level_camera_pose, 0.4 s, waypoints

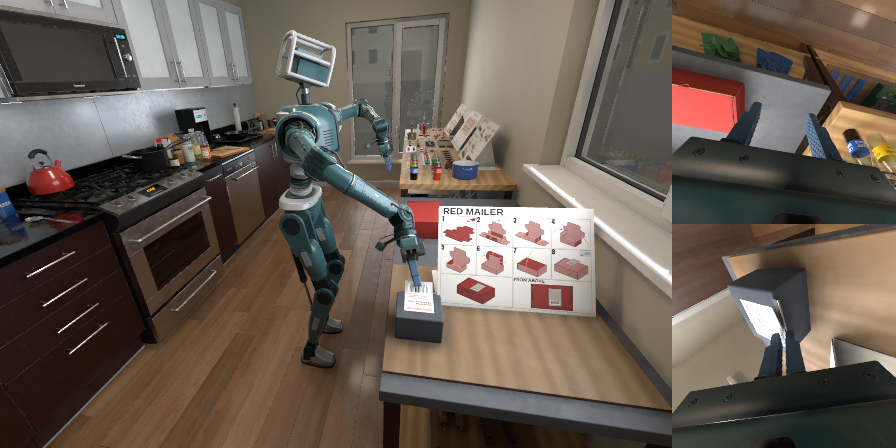R 203 545 756, 11 70 -71, 15 69 70, 7. L 249 425 1600, 22 98 -3, 19 -1 98, 59. Base. Camera 648, -2 42 91, 100 6 0
R551636439511570429515569570007 L562606650522598497519499598059 B500500500

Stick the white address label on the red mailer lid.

R549611430511570429516569570000
